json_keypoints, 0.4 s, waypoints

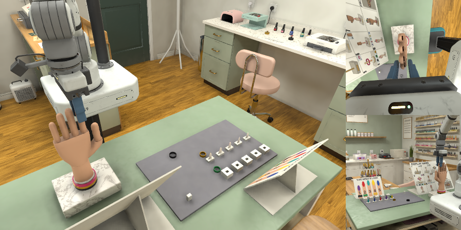R 445 -116 1135, 1 0 -100, -100 1 -1, 25. Base. Camera 975 -214 1478, -66 48 -58, 59 81 0
{"arm": {"points": [444.0, -116.1, 1254.5, 467.9, -116.5, 1134.8, 422.9, -116.1, 1134.3]}, "base": [0.0, 0.0, 0.000]}

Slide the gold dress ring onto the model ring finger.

{"arm": {"points": [444.1, -115.7, 1271.4, 468.0, -116.0, 1151.7, 423.1, -115.6, 1151.2]}}
